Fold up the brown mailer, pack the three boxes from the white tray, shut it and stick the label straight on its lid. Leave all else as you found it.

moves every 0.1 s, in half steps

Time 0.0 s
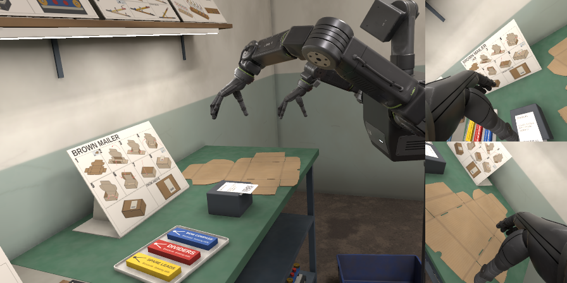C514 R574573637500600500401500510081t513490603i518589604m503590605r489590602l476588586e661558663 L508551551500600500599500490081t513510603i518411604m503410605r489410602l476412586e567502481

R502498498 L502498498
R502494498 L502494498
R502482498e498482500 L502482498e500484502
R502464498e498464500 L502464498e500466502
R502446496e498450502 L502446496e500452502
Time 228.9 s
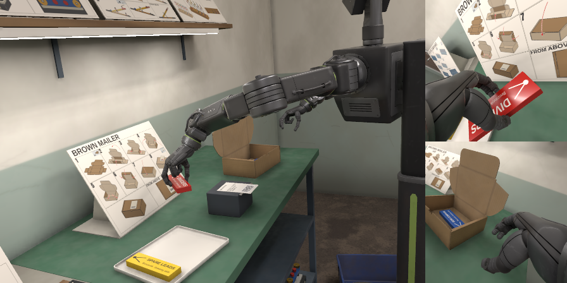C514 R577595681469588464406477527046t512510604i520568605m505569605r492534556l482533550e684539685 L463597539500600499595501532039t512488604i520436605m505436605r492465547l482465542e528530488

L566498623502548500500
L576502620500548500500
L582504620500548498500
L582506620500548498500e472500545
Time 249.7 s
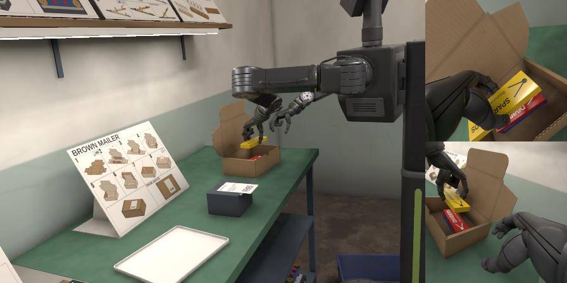C514 R566598681473588460404477515046t512510604i520568605m505569605r492534556l482533550e671540697 L533597641500600500578500438039t513486604i520434605m504434605r491464547l482465542e523528560

hold
hold
L502502496
hold
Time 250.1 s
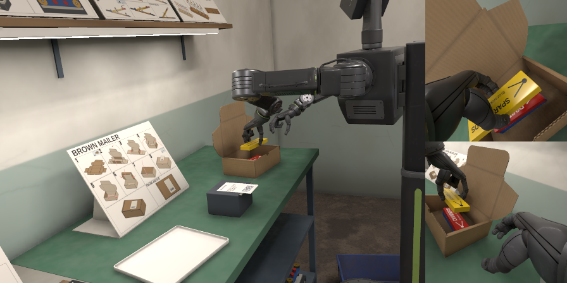C514 R566599681473588460404477515046t512510604i520568605m505569605r492534556l482533550e671542697 L533599641500600500578500438039t513486604i520434605m504434605r491464547l482465542e523530560

hold
hold
R496496500494504498500 L492506502
R492492506488510495500 L484514507
R483488513476520491500 L477522511
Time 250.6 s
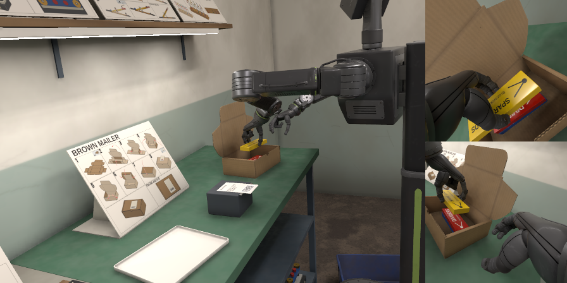C514 R566599681473587459404479518046t512510604i520568605m505569605r492534556l482533550e671542697 L533600641500600500578500438039t513486604i520434605m504434605r491464547l482465542e523531560

R475484521467528486500 L477526513
R467480526457534484500 L484534507
R460476532453536482500 L492542504
R450478538453536482500 L498550498
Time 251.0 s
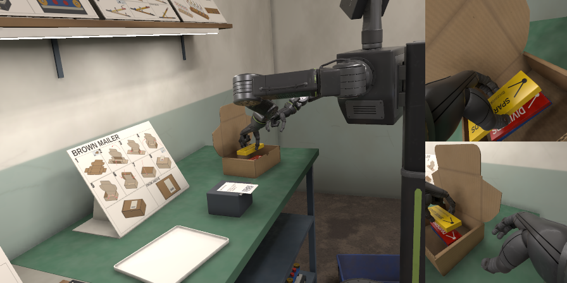C514 R561596685472579445407493537046t512510604i520568605m505569605r492534556l482533550e667542698 L530605643500600500578500438039t513486604i520434605m504434605r491464547l482465542e524534561

R438484543455532482500 L500550498
R422492550457526482500 L500546496e506526510
R407496556461520482500e390524495 L500536498
R399500557463514482500e371524486 L500524498t500479495m501511497
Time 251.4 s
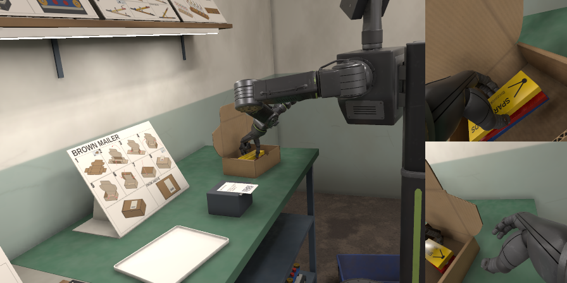C514 R549594693470566431415514550046t512510604i520568605m505569605r492534556l482533550e654545698 L529613643500600500578500438039t513486604i520434605m504434605r491464547l482465542e525539562

R398500549467512484500 L500514498
R407498526473510489500 L500512496
R420498500480508493500 L500512496
R437498471488506495500 L502514496
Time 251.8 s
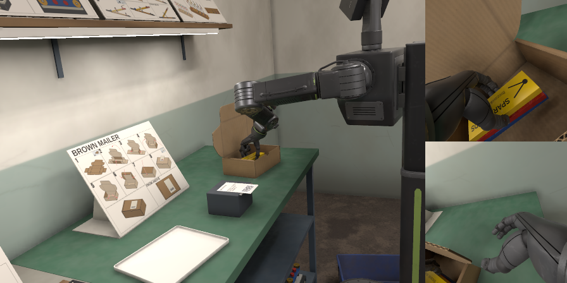C514 R534594699471555422419530551046t512510604i520568605m505569605r492534556l482533550e634548694 L529615644500600500578500438039t512486604i521434605m506434605r491464547l482465542e525540563

R450498454 L502516496
R464498454 Lt502479496
R474498463
R485500477
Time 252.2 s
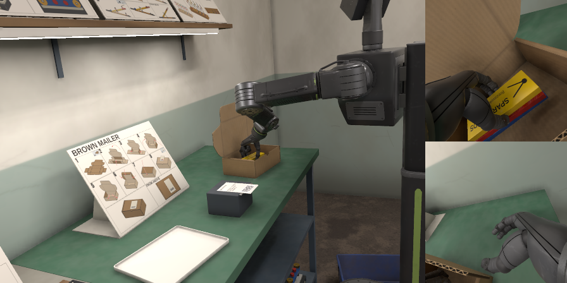C514 R527593693471553421420532551046t512510604i520568605m505569605r492534556l482533550e629549692 L529616644500600501578501438039t512486604i521434605m506434605r491464547l482465542e525541563

hold
hold
hold
Lt504479495i498510498
hold
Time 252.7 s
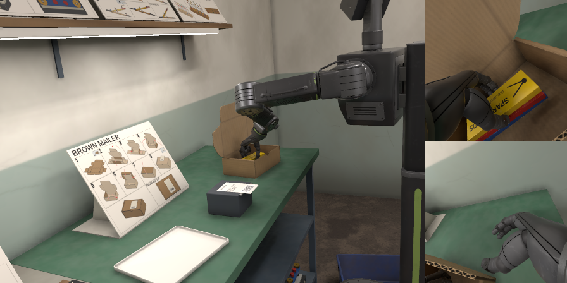C514 R526594691470554421420531551046t512510604i520568605m505569605r492534556l482533550e628549692 L529616644500600501578501438039t512486604i521434605m506434604r491464547l482465542e525541563

R510498494 L502512496t504472493i498514498m499514497
R527498489 L502516498t504469491i498515497m499515496
R541500480e543488518 L502518498i498516497
R552502468 L502518500t505469491
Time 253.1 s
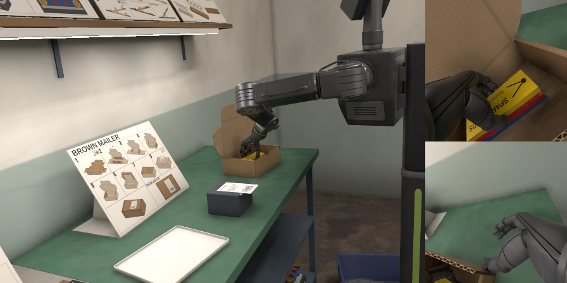C514 R529594689470554421420531551045t512511604i520568605m505569605r492534556l482533550e632548694 L529616644500600501578501438039t511486604i520435605m505435604r491464547l482465542e525541563

R548504460 L502518500t504470491i499515497
R538504454t500499500
R524502449 Lt504471492i499514498m500513497
R511500444t501495501
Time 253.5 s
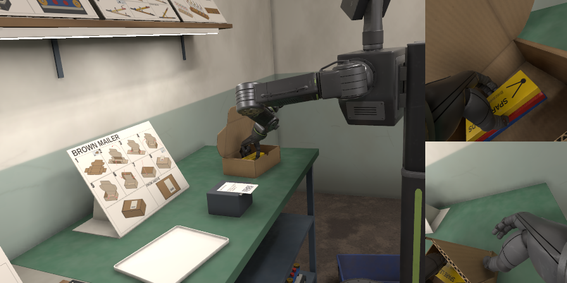C514 R536594682470554421420531552042t511514604i520568605m505569605r492534556l482533550e640546696 L530616644500600500578501438039t511486604i520435605m505435604r491464547l482465542e525541563

R499498442t501495501i500499500m500499500 Lt504472493i499513498
R489496441t503495501 Lt504473493
R483496443t503494501 Li499512498
R476498449m500499500 Lt504474494m500512498
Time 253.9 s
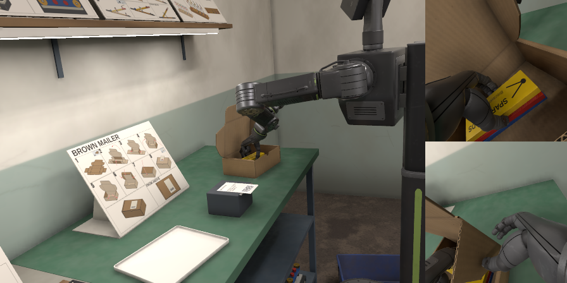C514 R535594673470554421420531551044t512511605i520568605m505568605r492534556l482533550e639544697 L530616644500600500579500438039t511486604i520435605m505435604r491464547l482465542e525541564

R472498455t502502500i500499500e466488492
R472498461t501510499i500496500m500496499r500500499l501500499e464488492
R475498471t502523496i499491499m500491498r500500497l501500498e468492492
R479498481t503531491i499485498m500485496e474496493
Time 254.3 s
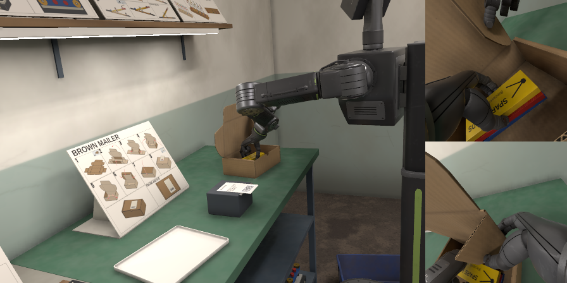C514 R531593668470554421420531551030t512521604i519562605m505565605r492534554l482533549e635542696 L530616644500600500578500438039t511486604i520435605m505435605r491464547l482465542e526541564

R484498491m500485496l500500498e482498495
R486498495t503521492i499485496m499481494r500500498l500500498
R490496500i499486496m499481494r500500498
R490494502t501509497r500500498l500500498
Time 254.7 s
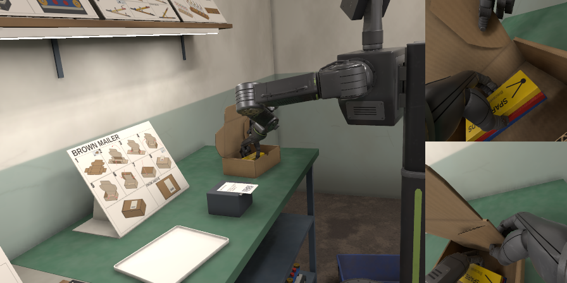C514 R528593667470554421420531551005t513536600i519551603m505556603r492534552l482533546e632542695 L529617644500600500578500438039t511486604i520435605m505435605r491464547l482465542e526541564

R490494502t502512496i499490497m500483494r500500498
R490494502t503514494i499490497m500483494r500500498l500501498
R490494502t504517493r500500498
R490494500t504519492i499490497m499485494r500501498l500501498
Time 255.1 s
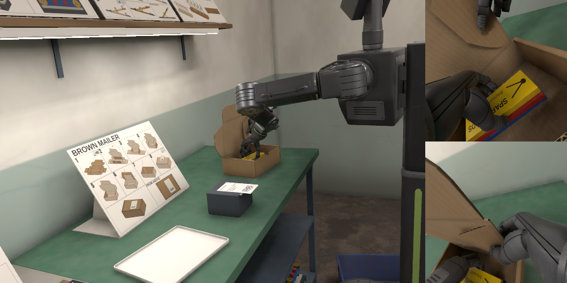C514 R527593668470554421420531551003t511535601i519548603m506552604r492534549l482534544e631542694 L530617644500600500578500438039t510486604i520435605m505435605r491464547l482465542e525541564

R490494500t505520491m498485493
R490494500i498489496m498484493
Rt506521490r500501499l500501499
hold
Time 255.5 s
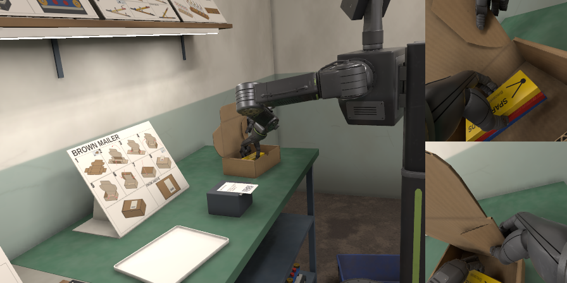C514 R526592669470554421420531551002t509534602i518547603m504551604r492535548l482535543e630542694 L530617644500600500579500438039t510486604i520435605m505435605r491464547l482465542e526541564

R496498498
Rt508522489r499501499
hold
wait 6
Rt509522489m501484491
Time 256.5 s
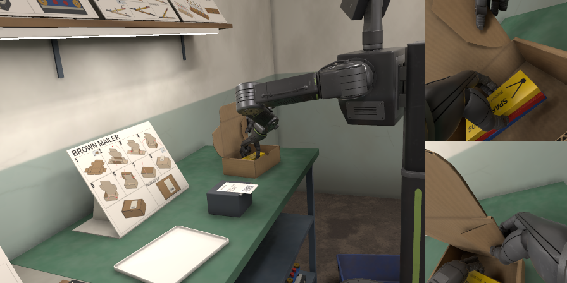C514 R526592669470554421420531551002t509534602i518547603m504551604r491536547l481535543e630542694 L530617644500600500579500438039t510486604i520435605m505435605r491464547l482465542e526541564

hold
hold
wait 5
Rt509523489m496485492
hold
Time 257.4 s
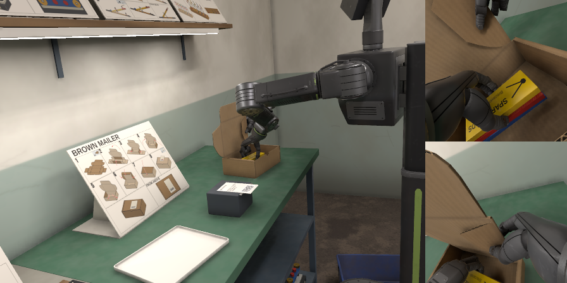C514 R526592669470554421420531551002t510534602i518547603m507550604r491536547l481535543e630542694 L530617644500600500579500438039t510486604i520435605m505435605r491464547l482465542e526541564

Rt508517493i500492497m497487494
R502500494t503506498i500497499m500496498
R504502492t500500499i500501500m501500500
R508502490t500499500m501501500
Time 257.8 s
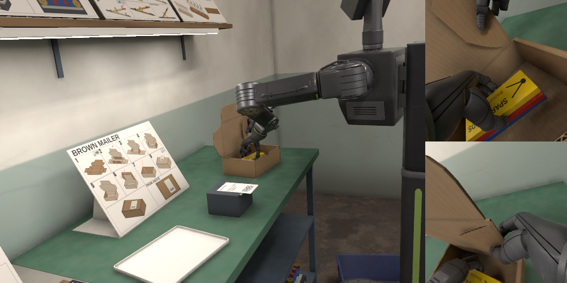C514 R526592669470554421420531551004t509533603i519548604m508550604r491536547l481535543e631542694 L530617644500600500579500438039t510486604i520435605m505435605r491464547l482465542e526541564

R510504490t501501500i499500500m501499500
R510504490t501500500i499500500m500500499
R512506491t501498499i500503500m500502499
R512506491t502488501i500512501m500510500r500500502l500499503
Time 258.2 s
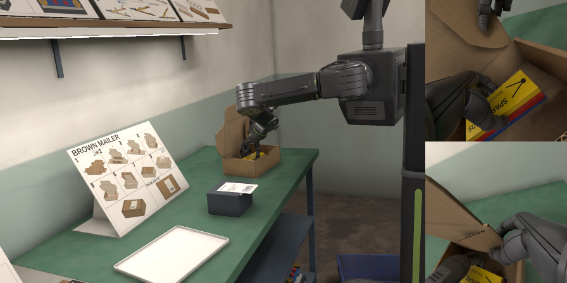C514 R528593667470554421420531551008t509530603i518549604m508552604r491536547l481535543e632542695 L530617644500600500578500438039t511486604i520435605m505435605r491464547l482465542e526541564

R516506495t503492501i501509501m499505501r500500503
R520506505t504487501i501514501m498509501r500499503l501498504
R523504517t505484500i501513500m498512500r500498505l500499503
R519502517t505482500i501512500m497513500l500500502
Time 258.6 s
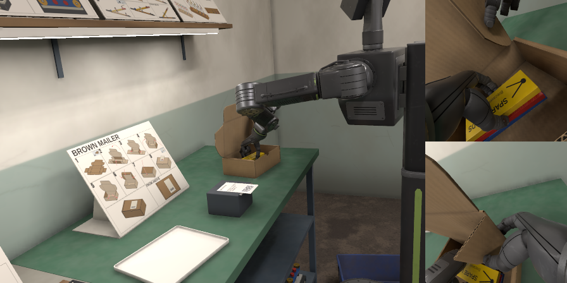C514 R531594668470554421420531551042t513513604i519567605m507568605r491534552l481534547e635542696 L529617644500600500578500438039t511486604i520435605m505435605r491464547l482465542e526541564

Rt503488500i501504500m496510499r500501503l500500501
Rt499499500i500499500m498501500r500500502l501500501
R500500500t498505500m500495500l501500501
Rt498506501m501493501r500500501l500500501
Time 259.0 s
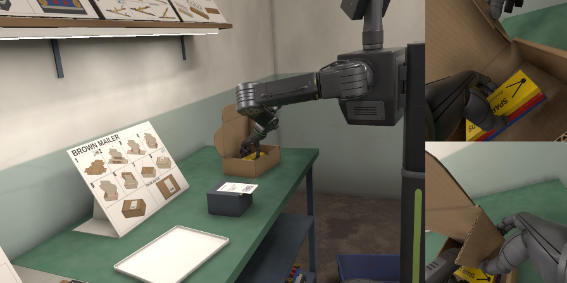C514 R533594669470554421420531551050t514507604i520568605m504572605r491534554l482534548e636543696 L529617644500600500578500438039t511486604i520435605m505435605r491464547l482465542e526541564

Rr500500501l500500501
Ri500499500m500499500l500499502
Rt500508499i500496500m500497499l501499500
R498500498t501514498i500493500m500494499r500500497l501500498
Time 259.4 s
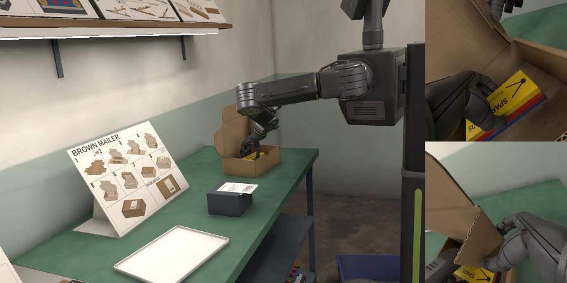C514 R533594669470554421420531551045t512511605i520567605m505570605r491534555l482533550e636543696 L529617644500600500578500438039t511486604i520435605m505435605r491464547l482465542e526541564

Rt501514498
Rt501508499i500494499m500493499
Rt500503500r500500498l500500498
Rt500499501i500496500m500495500r500500498
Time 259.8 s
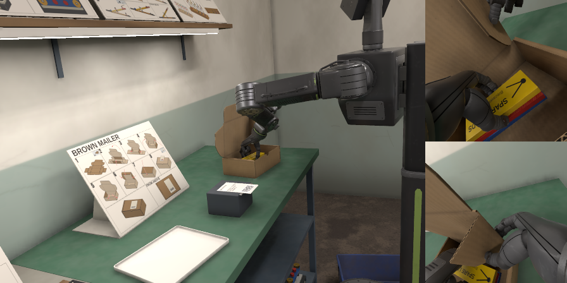C514 R532594669470554421420531551030t512522603i520561605m505566605r491534552l482533546e636543696 L529617644500600500578500438039t511486604i520435605m505435605r491464547l482465542e526541564

Rt500498501i500498501m500496500r500500498l500500498
Rt501497500i500499500m500497500r500501499
Rm500498500r500501500l500500501
R504500504t501499500m500499500l500500501
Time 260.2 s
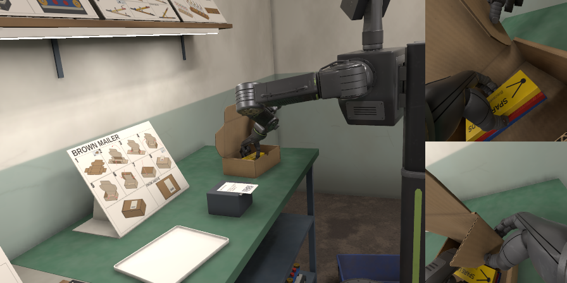C514 R532594670470554421420531551032t512519604i520561605m505566606r492535551l482533546e636543696 L529617644500600500578500438039t511486604i520435605m505435605r491464547l482465542e526541564

R511500515t500501500m500499500r500499500
R520500533t500500501i500502501m500502500r500499500 L502510496t502486498i499506499m500506499
R528502551t500499500i500503500m500503499 L500496492t499500500i500501500m500501500
R530502549502498502500t500503500i500501500m500499499r500500505l501499504 L500490492t500501500i500499500m500499500
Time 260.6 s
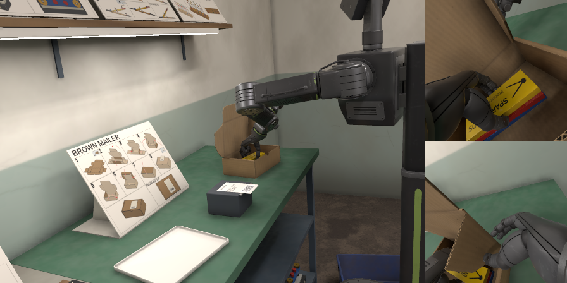C514 R535594675470554421420531551035t512519604i520563605m505568605r492534551l482533546e639544697 L529616644500600500578500438041t511488604i520434605m505434605r491464547l482465542e525541563

R525500529508494504500t500504500m500499500 Lt500502500i500499500m500499500
R524500501518488509500i500500501m500500501e518494505 L500486494t500501500i500498500m500498500
R527498479527482515500t500503500i500501500m500501500 L502476494t500502500i500497500m500498500e498482500
R531500469537476522500t500503500m500501500 L502456496t501507500i500494500m500494500r500501503l500501503
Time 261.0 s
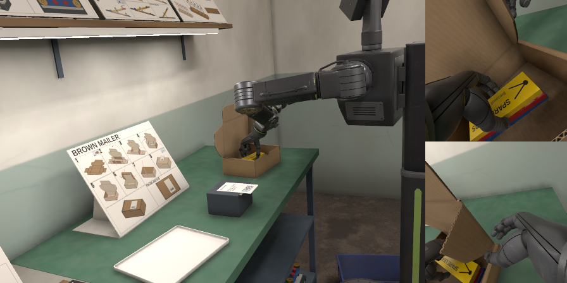C514 R539594677472558424416524549030t513523604i520563606m505567606r492534556l482532550e644544697 L529614643500600500578500438045t511489604i520432605m505432605r491464547l482465542e525540562

R536502464543472524500t500503500 L500428498t501506500
R540504462547470526500t500503500 L496424490502500498500t501499500i500501500m500501500r500503504l501502503
R540502460547470528500 L493442478506500494500t501496500r500501504l501501503
R542504460547468528500t500502500 L482466451513502487500l500500503e479482427
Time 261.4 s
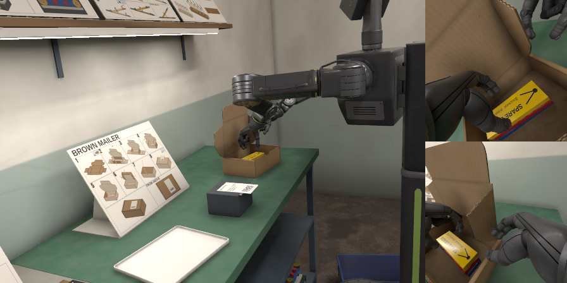C514 R546596671474574438407497536027t513526604i520564605m505568605r492534556l482532550e649542698 L529603642501600502578500438048t512491604i520431605m505431605r492466552l482467547e523534559

R540504458549468528500t500503500 L472478423523502479500r500500503l500500503e476496383
R540504456549468528500 L461480396531504473500r500500503e480502341
R542504456549468528500t500503500 L454480380535504470500r500500502e491504313
R542502454547468528500t500503500 L444478375538504466500l500500501e511502310
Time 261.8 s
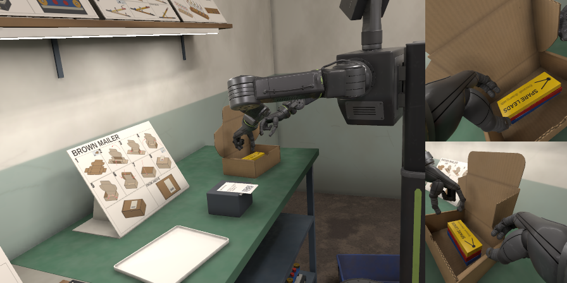C514 R551597667471583453404477518025t513529604i520564605m505568605r492534556l482532550e655541699 L524600629514598516577500437046t512490604i520431605m505431605r492466555l482467549e520533536

R544506456547468526500 L436480381538502464500r500500501e524498327
R538506458545470526500t500503500 L425478394538500464500
R528508459539474522500t500503500 L418480410536498464500
R514510459533478520500 L412480424536496466500e528494421
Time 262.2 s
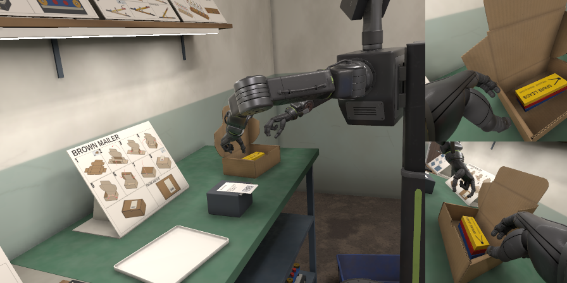C514 R558598660464589472409461492021t513532604i520564605m505568605r492534556l482532550e661546698 L512597610536586536576496435046t512490604i520431605m505431605r492466555l482467550e524532511

R488514451525484515500t500503500 L403482441534492468500e522524449
R463516444518488511500t500503500 L396484459530490465500e513542473
R435522441t500503500 L394488491522490463500
R419528442t500503499i500498500m500498500 L395492523516490459500
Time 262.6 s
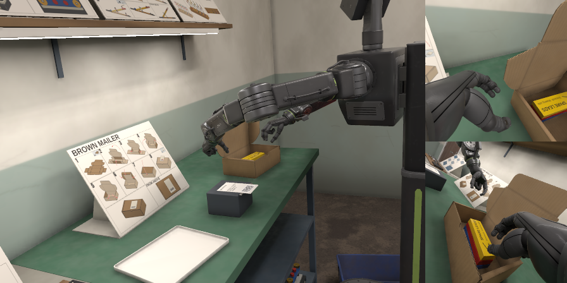C514 R551601651461589478412457481018t513535604i520564605m505568605r492534556l482532550e656554696 L495594605549571550578489438046t512490604i520431605m505431605r492466555l482467550e526537505

R412538454t501513494i499492499m500491498r500500498l500501499 L397496553510488458500
R413544468t500501500i500496500m500496500r500499500l500501500 L404500572504488458500
R429542485i500496500m500495500r500499500 L428500579502490464500
R448536494i500497501m500497501r500500501l500500501 L458498580501492470500
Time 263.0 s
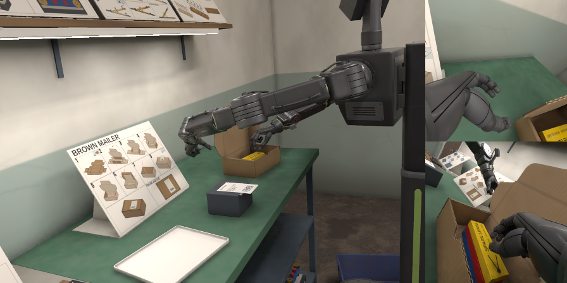C514 R537608646461589478412457481009t513538604i520558605m505562605r492533555l482533550e642562692 L480594616561557555577473442046t512490604i520431605m505431605r492466555l482467550e522544523

R470534501m500496500 L494498578499494482500e494508592
R486534501i500496500m500495500 L523496571498496490500e495496564
R494532502i500494500m500495500 L533496558
R498528500i500494500m500495500 L530498541
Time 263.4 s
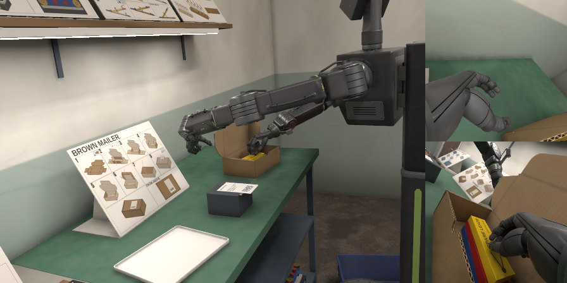C514 R534612647460589477412456481000t514542602i520553606m505556605r492534556l482533550e638564690 L482593627563553556576468444046t512490604i520431605m505431605r492466555l482467550e521545534

R500524500502500500500i500495500m500495500 L519498525
Ri500494500m500495500 L509500514
Ri500493499m500495500
R500518500i500492499m500495500
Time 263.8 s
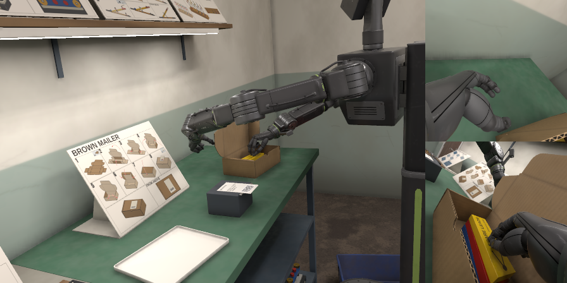C514 R534613647459589478413455481000t515544602i521550606m505553606r492534556l482533550e638565689 L484593629563553556576468444046t512490604i520431605m505431605r492466555l482467550e521544536

R500518500i499491499m500494500 L500500500
hold
Rt498491503m500494500
Rm500493499
L498500502
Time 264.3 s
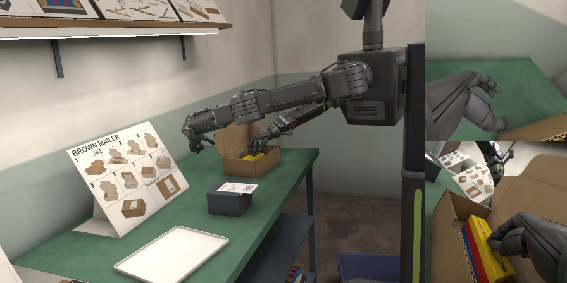C514 R534613647459588478413455481000t515543602i521547607m506551606r492534556l482533550e638565689 L484593629563553556577468444046t512490604i520431605m505431605r492466555l482467550e521544536

Rm500493499
hold
L500500502
Rm499493499
hold
Rm499492499
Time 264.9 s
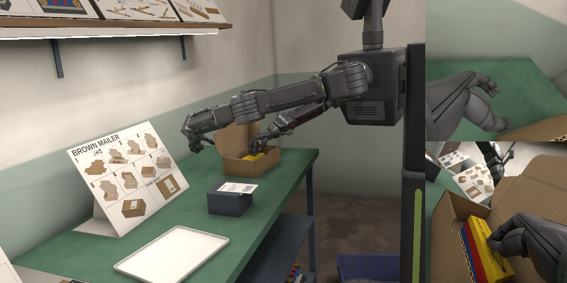C514 R534613647459588478413455481000t515542602i521547607m505550606r492534556l482533550e638565689 L484593629563553556577468444046t512490604i520431605m505431605r492466555l482467550e521545537

R504524500 L508500494
R502528500 L523500479
R502530500m500492499 L538502466
R502530498t499505498i497489496m500491496r500500499l500500499 L550506462
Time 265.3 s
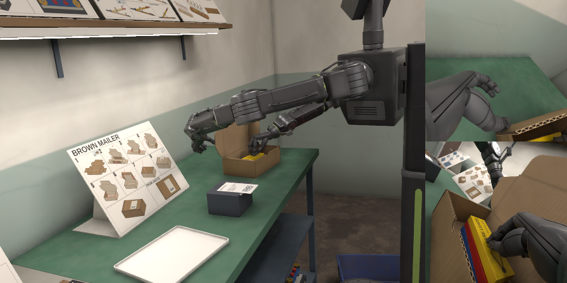C514 R534613647458588478413454481000t515541602i521546607m506550607r492534556l482533550e638565689 L488594626563554556577468444046t512490604i520431605m505431605r492466555l482467550e521544532

R500530498t501516491i495484493m499486492r500500497l500500498 L556508469
Rt502523485i494480490m498481489l501500498 L557508481
Rm498482491l501500498 L556506495
Rt505520487r500500498l501501498 L556504509t500504501e501484486
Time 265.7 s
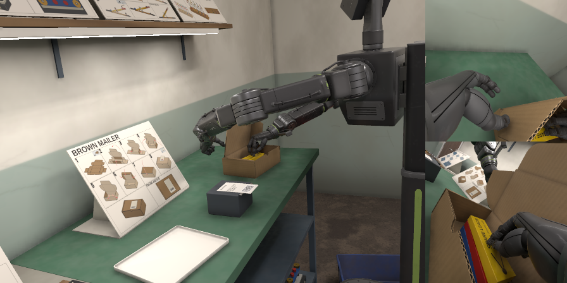C514 R533613646458588478413454481000t512545600i520543606m506548604r492534553l482533548e637566689 L496595623563553556577468444042t512486604i520431605m505431605r492466555l482467550e522542523

Rm498484493r500500498 L555500521t501503501i500502500m500502500e496482504
Rt504519488i495483492r500500498l500500498 L551498530
Rr500500498l500500498 L546498536t502504500m500501500
Rt504519488r500500498 L540498540t502505500
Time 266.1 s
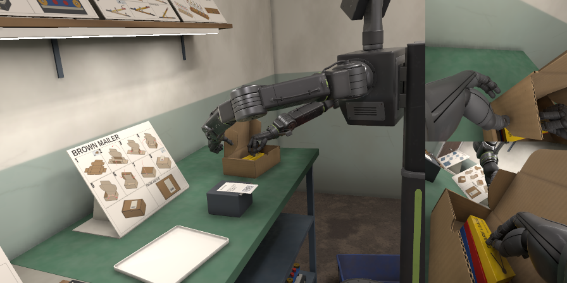C514 R533613646458588478413454481000t513545600i521543606m507548604r492534550l482534546e637566689 L504595627563553556577468444042t512488604i520433605m505433605r492466555l482467550e521539524

Rr500500498l500500498 L534498542t501499500m500501500
Rt502513493i495487494m498487495r500501498 L526500539t502492500i500503500m500504500r500500499
Rt501505497i497492497m498491498r500501498l500501498 L520498535t502489499i500504500m500506499r500500498l501500499
Rt501496501i498496499m498496500r500501498 L511498529t502489499i499504500m500507499l501500498
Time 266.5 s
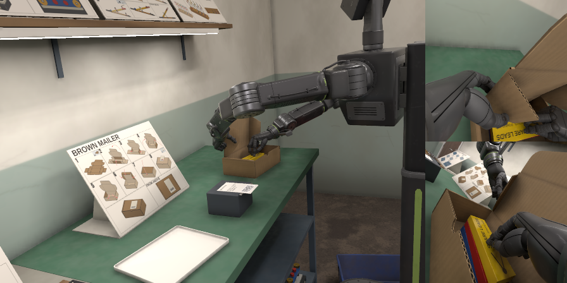C514 R533613646458588478413454481000t513544601i521543606m507549604r492534548l482534544e637566689 L508594633563553556577468444036t512482604i520436605m505432605r492466554l482467549e520538528

Rt501493502i500497499m497497501 L505498520t501491499i499504500m500508499r500500498
Rm498497501r499501500 L499496516t501492499i499505500m500509499r500500498l500500498
Rt502504498i498493498m499492499r500501502l500500502 L495496512t501492498i500505499m500509498
Rt504515491i495488494m499487495 L491496512t501490498i500506499m500510498r500499498
